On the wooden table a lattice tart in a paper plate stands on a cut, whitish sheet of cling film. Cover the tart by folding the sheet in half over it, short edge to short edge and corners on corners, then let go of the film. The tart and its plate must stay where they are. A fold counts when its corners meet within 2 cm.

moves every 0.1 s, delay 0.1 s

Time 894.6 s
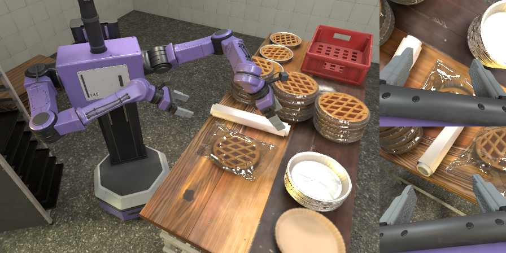C544 R496669457584552515518500402094e375654412 L579658426563577491486500401094e533628513

hold
hold
hold
L501506500500500500497
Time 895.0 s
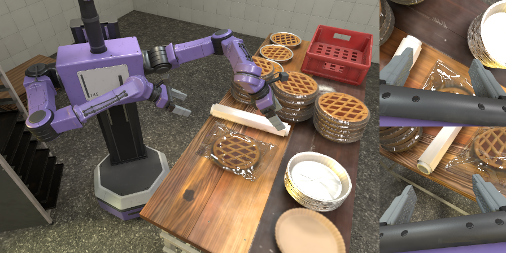C544 R495668456584553515518499402094e375653411 L579658426563577491486500401094e533628513

L504513500
L508525500
L511534500500500500497
L513541500
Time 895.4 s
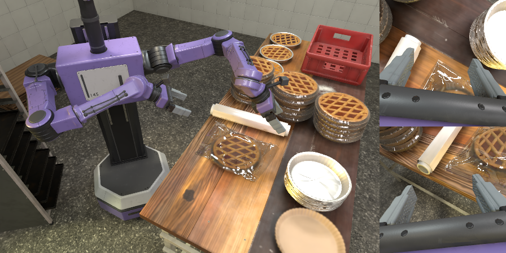C544 R495668456584553515518499402094e375653411 L581665426563577491486500401088e534631513

L514544500500500500497
R499500500 L512541500
L510538500500500500497
L507532500
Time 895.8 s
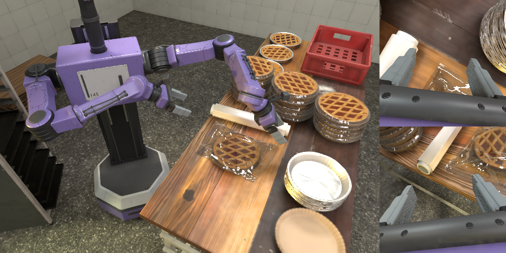C544 R495668456584553515518499402094e375653411 L586680426563577491486500401082e535635513

L506527499500500500497
L504522499
L502519499500500500497
L501516499
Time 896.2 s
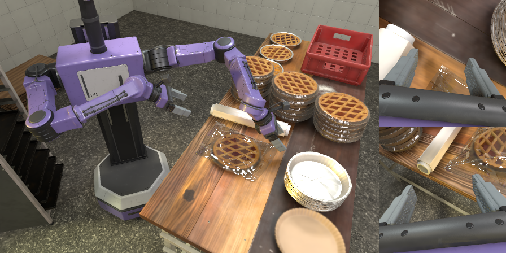C544 R495668456584553515518499402094e375653411 L587689425563577491486500401076e535637512

L500514499499500500497
L500511499
L500509500500500500497
L501506500
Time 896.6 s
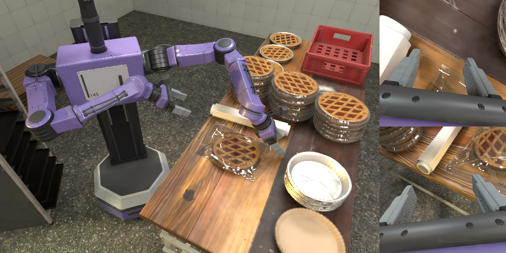C544 R495668456584553515518499402094e375653411 L588694425563577491486500401070e535638511

L501504500500500500497
hold
L500500499500500500497
L502498498
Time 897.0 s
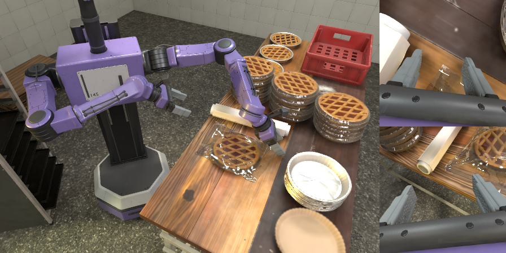C544 R495668456584553515518499402094e375653411 L588695425563577491486500401064e535638511

L504498496500500500497
L507498494
L510498492500500500497
L512498491
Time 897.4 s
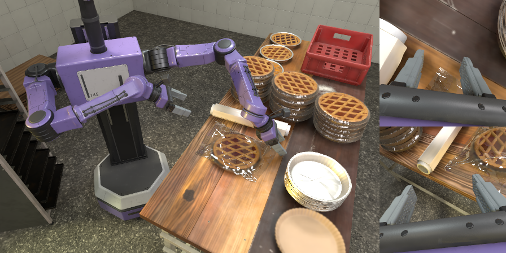C544 R495668456584553515518499402094e375653411 L590694423563577491486500401058e535637508

L513497490500500499497
L511493491
L509486492500500500497
L504476495
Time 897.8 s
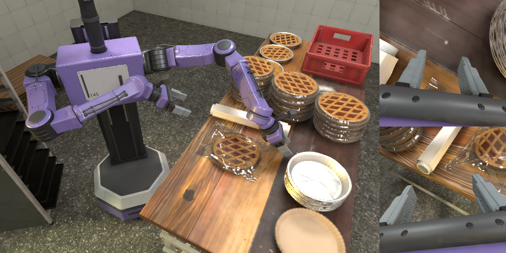C544 R495668456584553515518499402094e375653411 L594692420564577491486500401052e534636504

L501466497
L496457500
L492452502500500499518
L487451504
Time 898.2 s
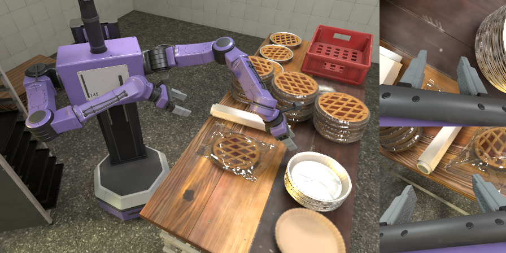C544 R495668456584553515518499402094e375653411 L594678419563577491486500401058e533632504

L485454504500500500537
L485462504
L488472503
L492482503
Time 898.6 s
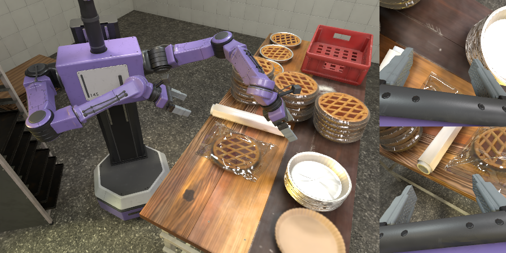C544 R495668456584553515518499402094e375653411 L589664421563577491486500401094e532627507

L495490502
L497495501
L499498500
hold
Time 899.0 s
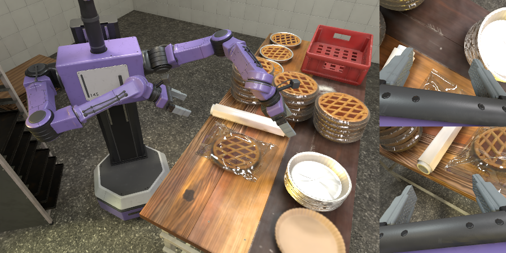C544 R495668456584553515518499402094e375653411 L587661421563577491486500401094e532626507

hold
hold
hold
hold
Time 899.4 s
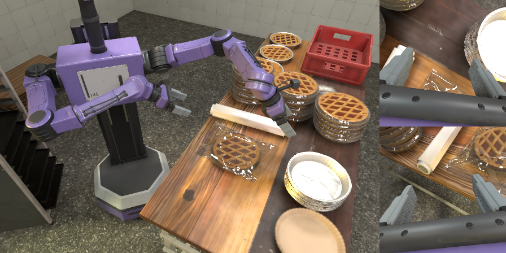C544 R495668456584553515518499402094e375653411 L587661421563577491486500401094e532626507

hold
hold
hold
hold
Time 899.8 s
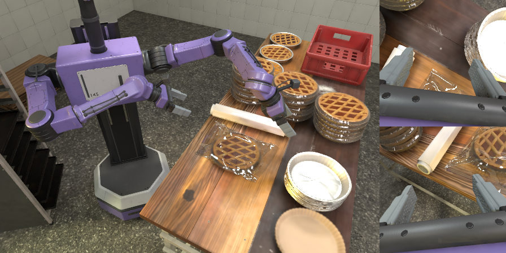C544 R495668456584553515518499402094e375653411 L587661421563577491486500401094e532626507

done
